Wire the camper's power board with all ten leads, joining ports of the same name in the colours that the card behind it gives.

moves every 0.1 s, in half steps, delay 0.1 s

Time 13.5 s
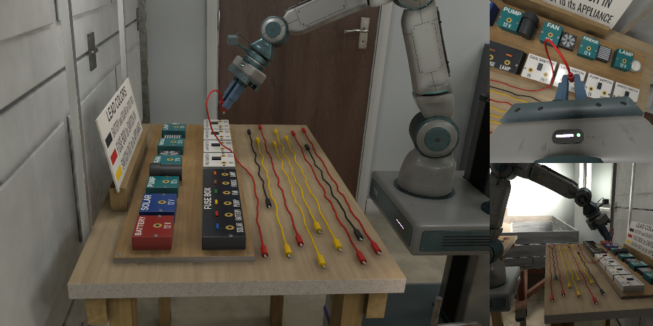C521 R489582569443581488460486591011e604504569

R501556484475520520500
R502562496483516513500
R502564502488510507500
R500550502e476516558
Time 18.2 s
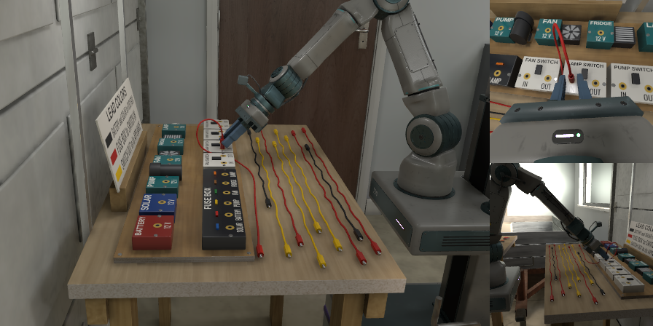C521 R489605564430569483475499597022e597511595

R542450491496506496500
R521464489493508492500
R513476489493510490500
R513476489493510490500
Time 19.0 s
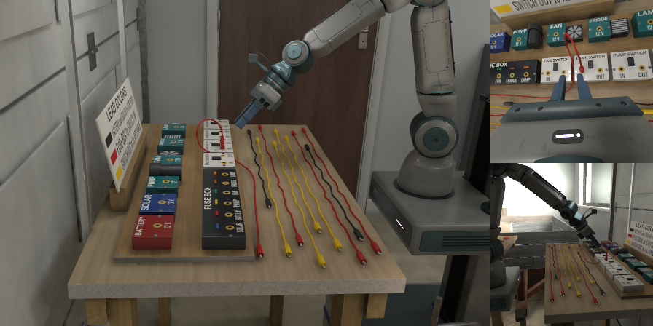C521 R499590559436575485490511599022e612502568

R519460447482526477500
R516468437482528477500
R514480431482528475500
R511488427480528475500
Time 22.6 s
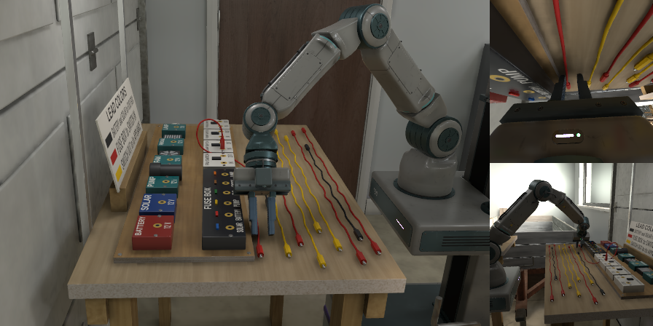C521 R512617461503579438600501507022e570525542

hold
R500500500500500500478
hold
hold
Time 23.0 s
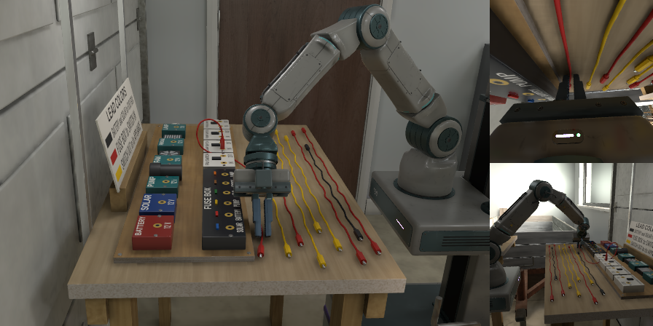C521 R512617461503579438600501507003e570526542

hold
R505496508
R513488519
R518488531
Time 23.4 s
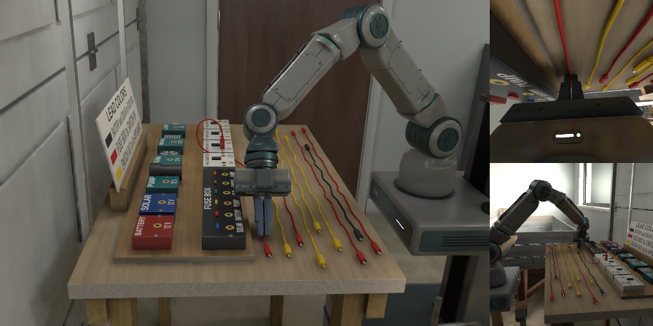C521 R512617462503579438600501507003e570525543

R512498537
R504504532500500500519
R501504518
hold
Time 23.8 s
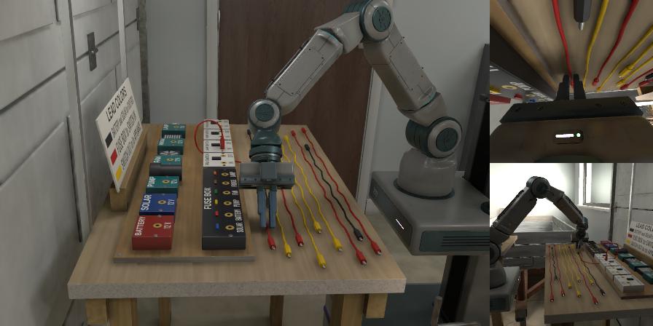C521 R514616469503579438600502506021e573522547

hold
hold
hold
R502488470490494499500
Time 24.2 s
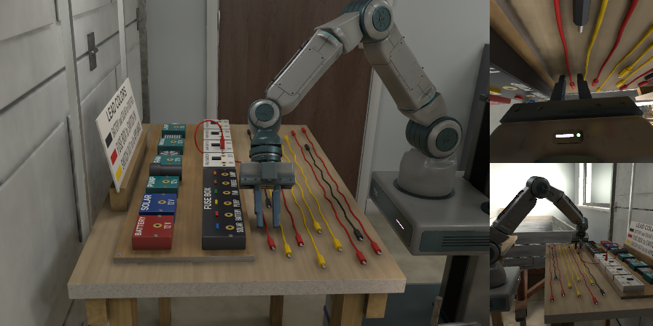C521 R515616469503579438600502507022e573522547

R504478440480488497500
R504486434480488497500
R502500444486492499500
R504514464492496499500
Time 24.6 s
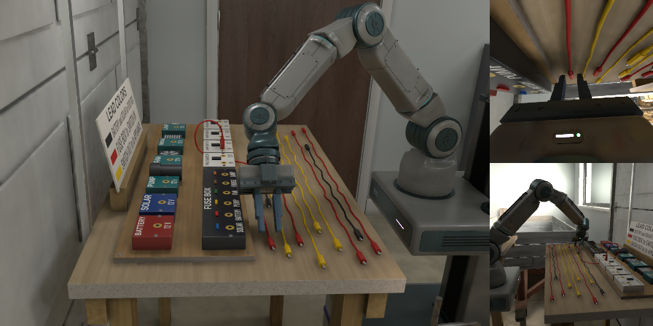C521 R515614458509571430599501513022e569525546

R503522482
R502518494
R500510498
hold
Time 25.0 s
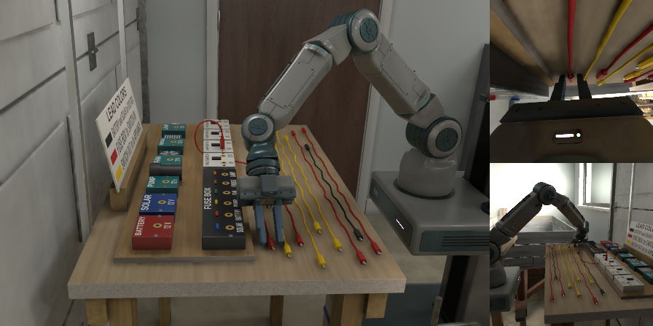C521 R515617455510569429599501515022e565529545

hold
R500504500500500500478
hold
hold
R498504500
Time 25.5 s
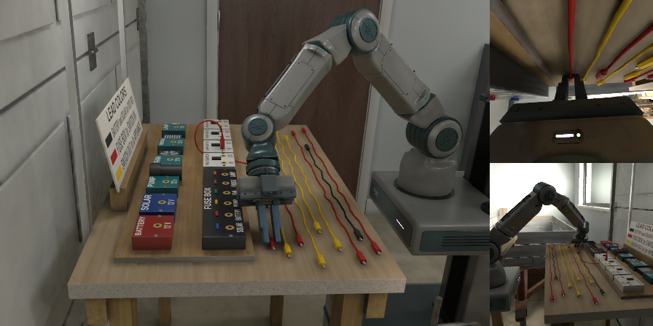C521 R516617455510569428599501515011e565529545

hold
hold
R494476504507496508500
R491448511513488515500
R491430519517482521500
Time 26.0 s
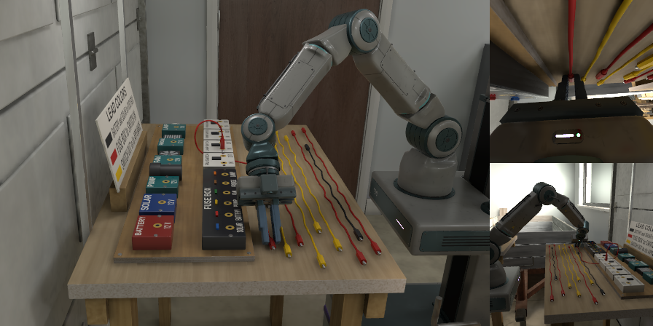C521 R515616455509570430599502516011e566528545

R488434529520480523500
R484438533520478525500
R482440535520476527500
R482444537522476527500
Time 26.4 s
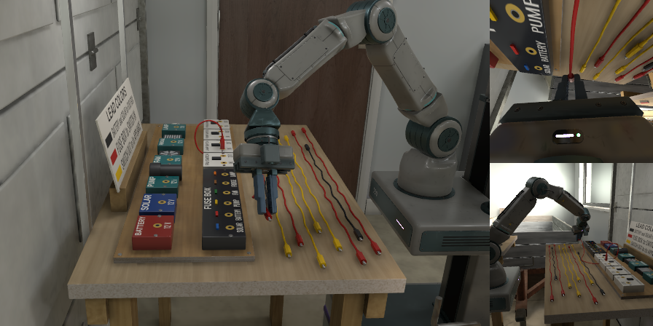C521 R513602460506580441594515530011e574522543

R482446539522476527500
R481448541522478527500
R481454545522478525500
R481458549522478525500
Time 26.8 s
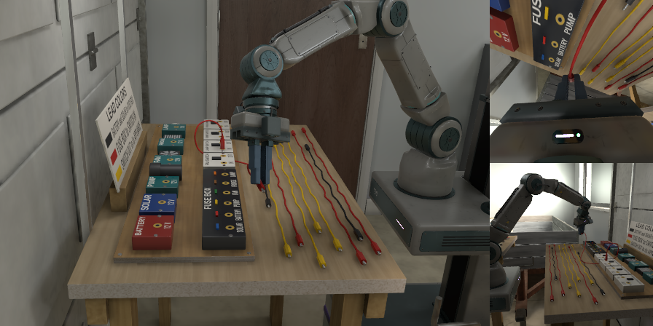C521 R509590468499589455583526549011e580518542

R479464549522476527500
R479470551522476527500
R480476555522478527500
R480480557520478527500
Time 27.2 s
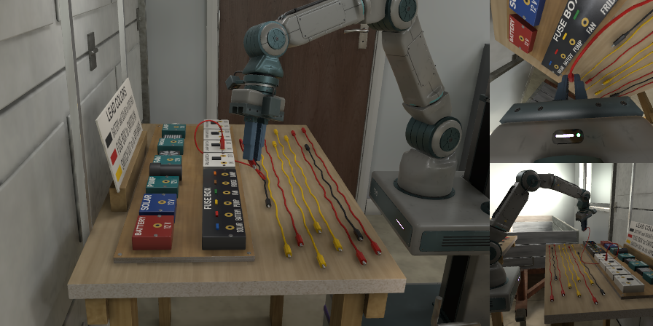C521 R505582479488594468568531566011e585514544

R480486557520478525500
R478492558522478525500
R480494557522478527500
R480494557522476527500
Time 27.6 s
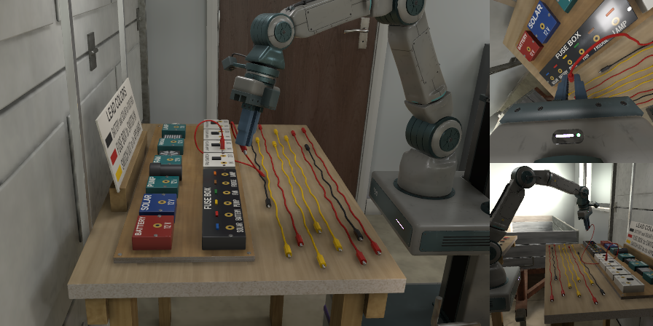C521 R500579491475595479551531580011e590511547

R480496559522476527500
R480500559522478527500
R482500559520478527500
R482506557520478527500
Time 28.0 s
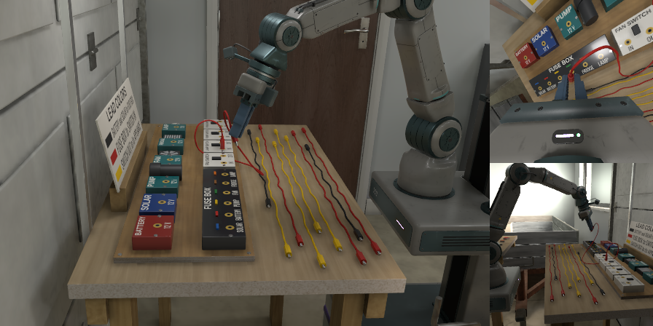C521 R496579503459591489530525592011e596508550

R482514555522478527500
R483526551522478527500
R487536545522478527500
R490548535522478527500
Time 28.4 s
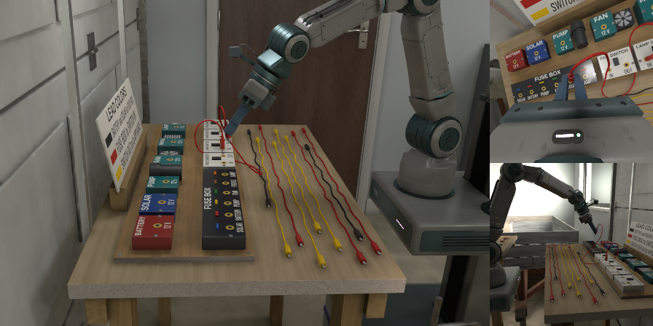C521 R493581515444583494511514598011e601506553

R495556522520480525500
R501568510515484517500
R502568504509490509500
R502544502
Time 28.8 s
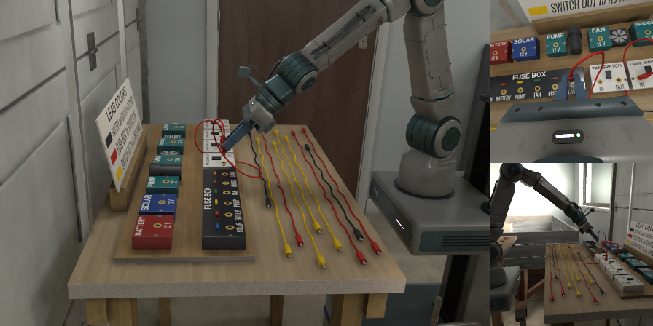C521 R491593520432573496495501600011e601506550

R500516502
hold
hold
R500512500
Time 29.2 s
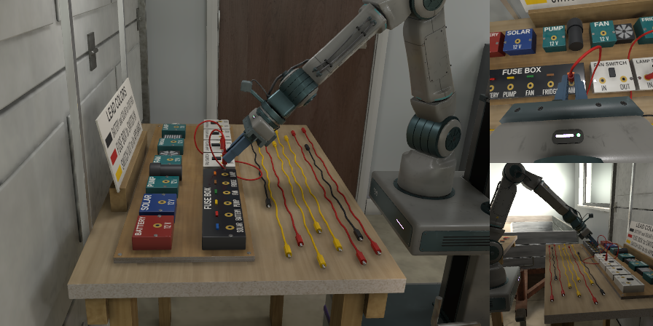C521 R491599520431572496493500600011e600507546

R500522500
R500524500
R502518500
R502514502
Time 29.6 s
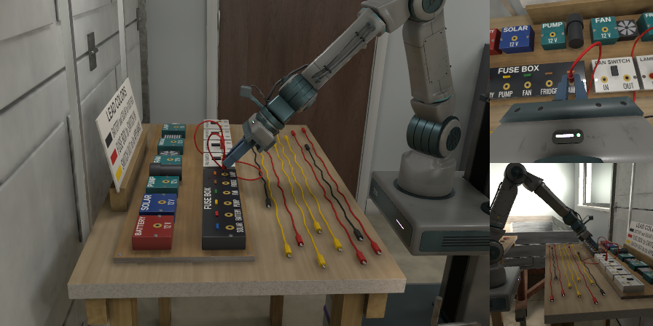C521 R491602520431572496494500600011e599508543

R500514504
R500512502502500500500
hold
R500510502
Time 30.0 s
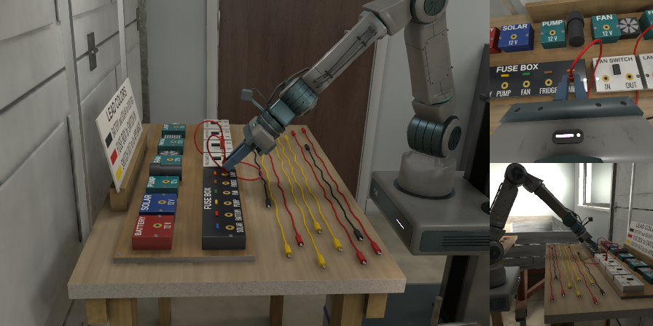C521 R492604520430571495493500600011e600509540

hold
hold
R500514502
R500520504
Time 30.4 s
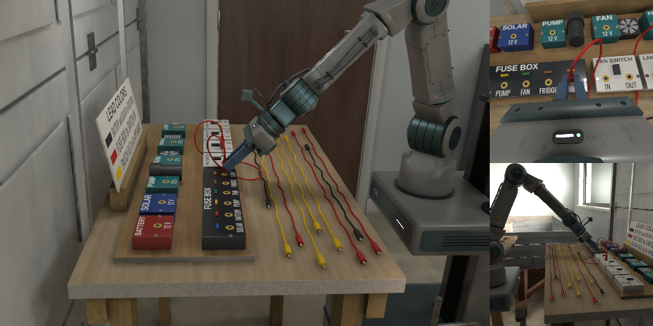C521 R492604520430571495493500600011e600509539

R500524504
R500528504
hold
hold
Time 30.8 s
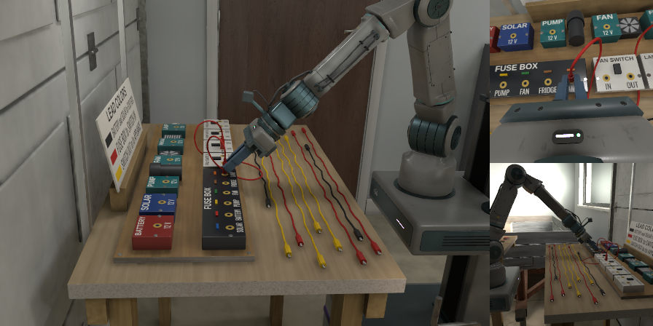C521 R492605520429571495493500600011e600509537

hold
R500522504
R500524504
R500526504502502496500
hold
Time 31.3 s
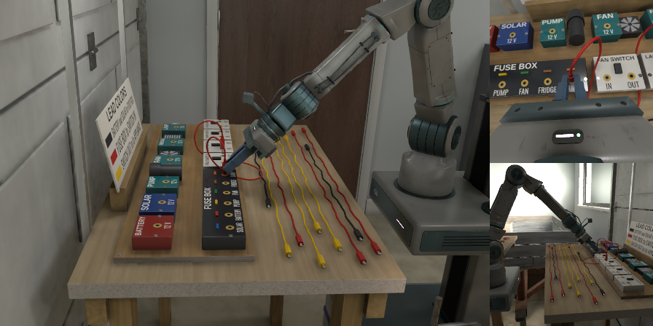C521 R492605520429570495493500600011e600510535

hold
R498512504
R498500504
R498498504
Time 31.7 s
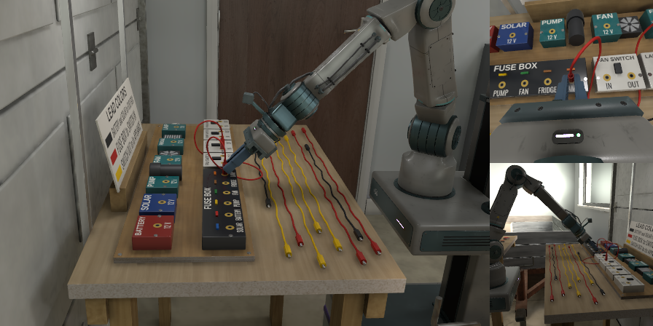C521 R492605519429571495493500600011e600510535

hold
hold
R500498504500500500511
hold
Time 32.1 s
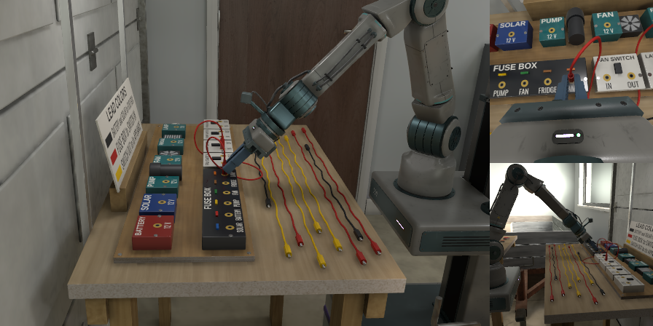C521 R492605519431572495493500600011e599509539

hold
hold
hold
hold
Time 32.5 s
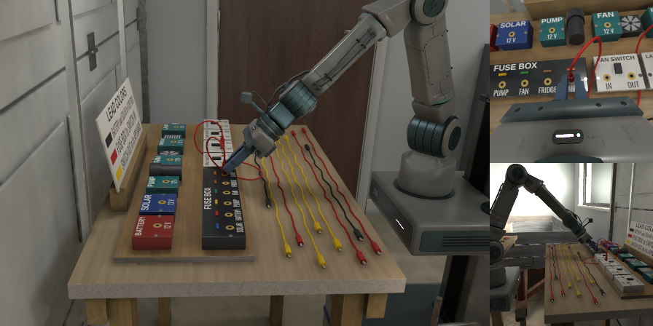C521 R492605520431572495493500600022e599509539

hold
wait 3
R500500498
hold
hold
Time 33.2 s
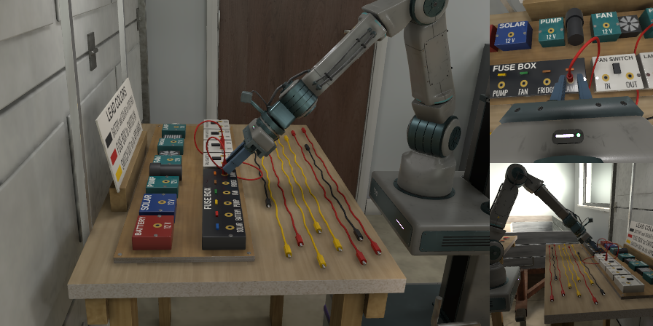C521 R492605520431572496493500600022e599509539

hold
R522474501
R542450501498504496500
R542446503489510489500
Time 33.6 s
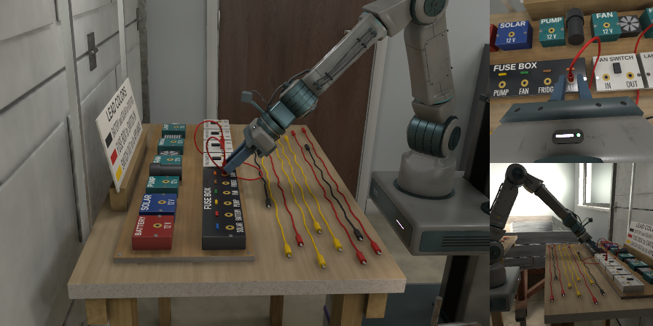C521 R493604520431572496493500600022e601508541

R524466502483518479500
R516476499478520473500
R518476497476520473500
R516474497476520473500
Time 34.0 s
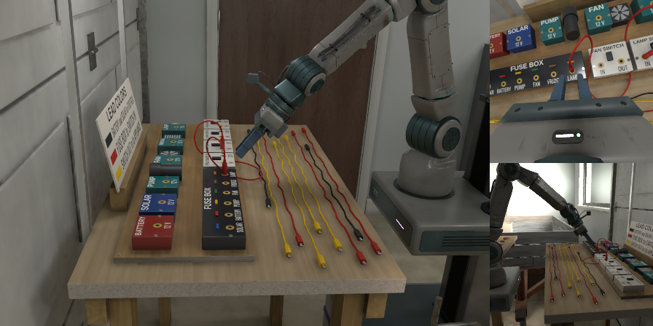C521 R500595520439579495505510599022e605504553

R516474495476520473500
R514474495476520473500
R514472497476522473500
R514474495476522473500
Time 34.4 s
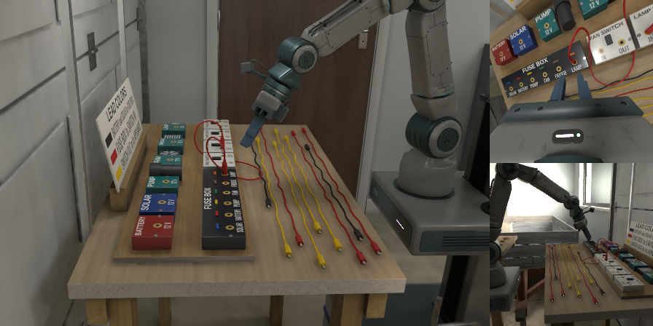C521 R503589519454588488522525594022e605504556

R516474495476520473500
R516474495478520473500
R518478493478520473500
R519486489478522473500
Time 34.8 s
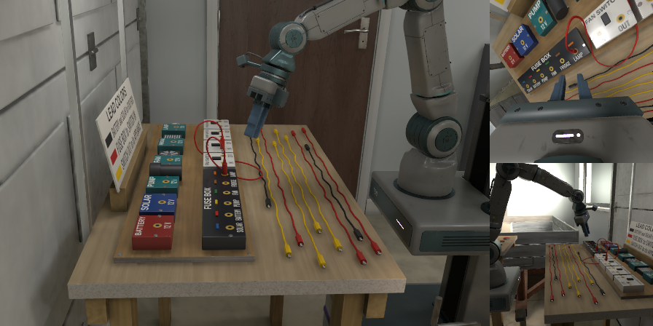C521 R506584518468592479541534585022e604504558

R521494487476522473500
R517508487476522473500
R513520487476520473500
R509526489476520473500
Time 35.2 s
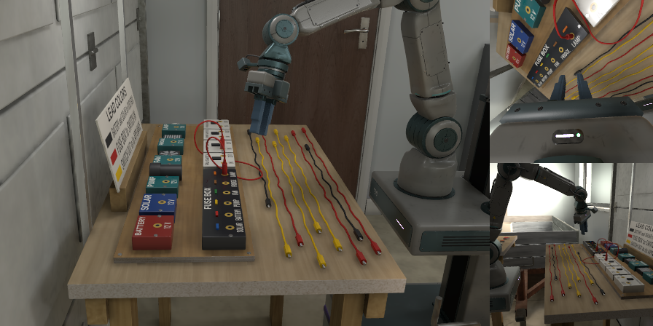C521 R510583516482593467561537570022e602505559

R508528493478520473500
R508528495478522473500
R508530493476522473500
R508528495476520475500
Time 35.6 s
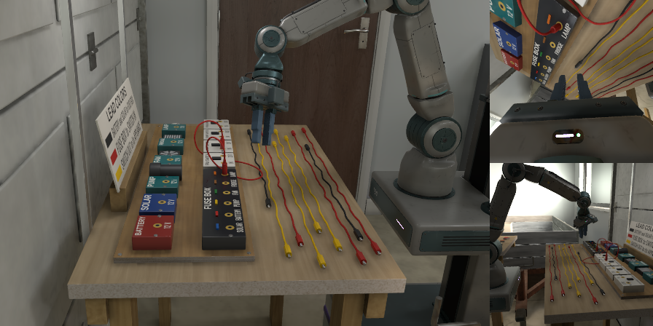C521 R512588514493588454577534554022e596507560

R508528495478520475500
R506528496478522473500
R506530496476522473500
R506530498476520473500
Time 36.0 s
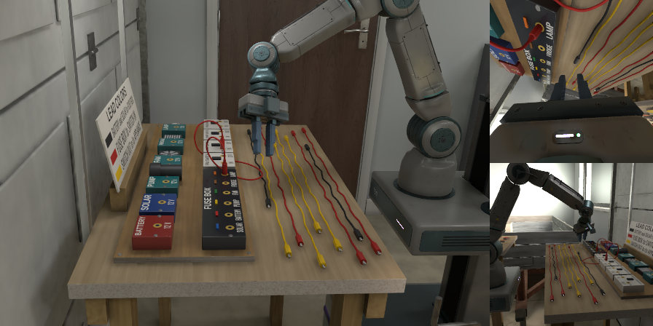C521 R514594513501580440590526536022e590509562

R506528498476520473500
R506528498478522473500
R506530498478520475500
R508534497480518477500
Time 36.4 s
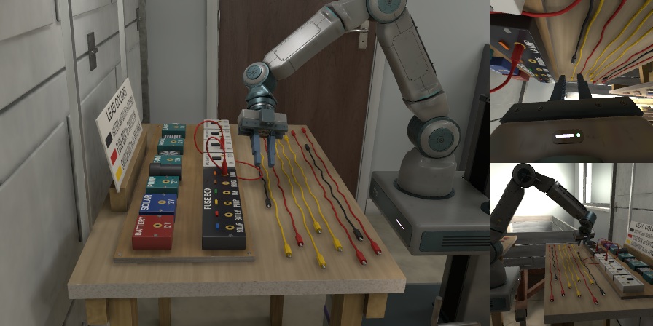C521 R515601512505568427598513518022e584512565

R506538498483516481500
R506526498
R502510500496504496500
hold
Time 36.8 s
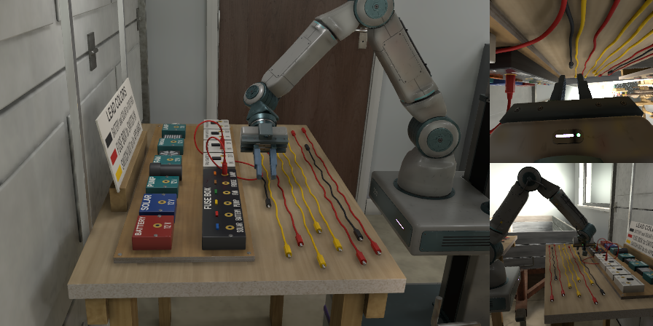C521 R516607511505558419600501507022e579516568

R500500500500500500500
R500502494
R498510470500502500500
R496520444500506500500
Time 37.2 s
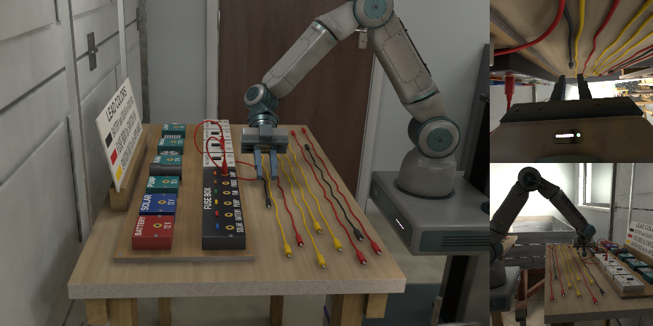C521 R516608511504558418600501506022e578516568

R498528440
R499532454500504502500
R498532472
R501528486500502500500
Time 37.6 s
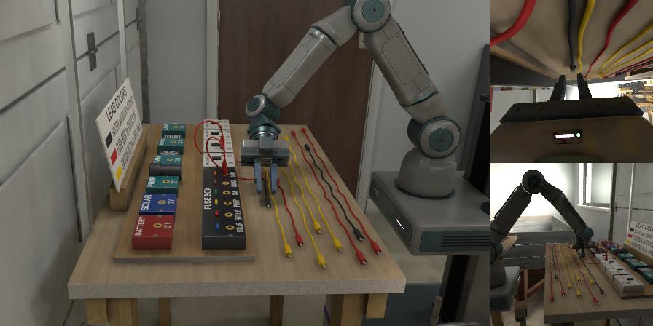C521 R515613500502558418600502503022e575518564

R502518496
R500510500
R500508500502500500478
hold
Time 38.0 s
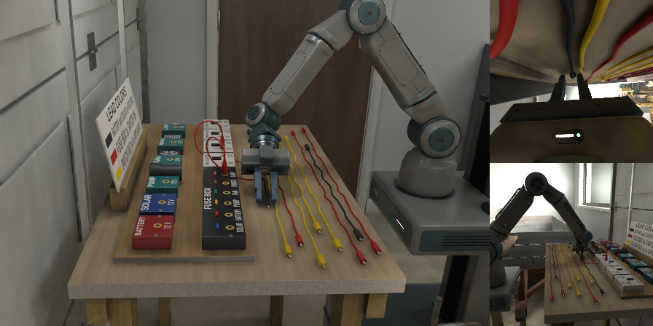C521 R515616498501557418600502503022e573520564

R496506500
hold
hold
hold
R494484498507496508500
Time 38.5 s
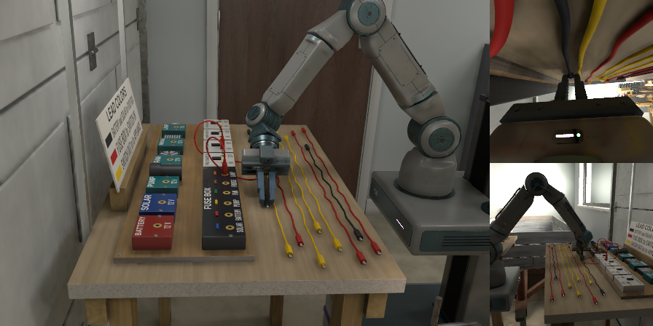C521 R516616498502557418600501503011e572520564

R492462497511490513500
R493450492517482519500
R493452492519478521500
R491456489522476523500
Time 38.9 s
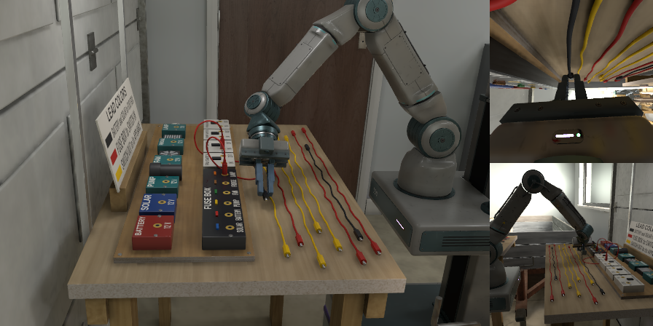C521 R515610498503563423599508510011e577517562

R489458489522478525500
R489458487522478525500
R489458487522478523500
R489458485522476523500
